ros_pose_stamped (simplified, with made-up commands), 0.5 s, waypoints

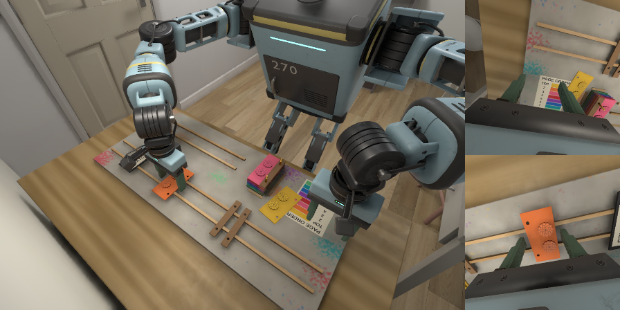R 608 -118 34, 0 -1 -100, 0 -100 1, 70. L 525 285 104, 1 0 -100, -2 -100 0, 65. Base. Camera 833 277 561, -55 -43 -72, -60 80 -2
right_pose: {position: {x: 0.6076, y: -0.1175, z: 0.0335}, orientation: {x: 1.000, y: -0.002, z: 0.000, w: 0.004}}
right_gripper: {position: 0.0696}
left_pose: {position: {x: 0.5252, y: 0.2852, z: 0.1041}, orientation: {x: 1.000, y: -0.010, z: 0.006, w: 0.001}}
left_gripper: {position: 0.0654}
base: {forward: 0.0000, left: 0.0000, turn_left: 0.000}

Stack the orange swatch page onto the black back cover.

right_pose: {position: {x: 0.6076, y: -0.1176, z: 0.0295}, orientation: {x: 1.000, y: -0.003, z: 0.005, w: 0.004}}
right_gripper: {position: 0.0496}
left_pose: {position: {x: 0.5252, y: 0.2853, z: 0.1041}, orientation: {x: 1.000, y: -0.010, z: 0.011, w: -0.002}}
base: {forward: -0.0001, left: -0.0002, turn_left: 0.000}
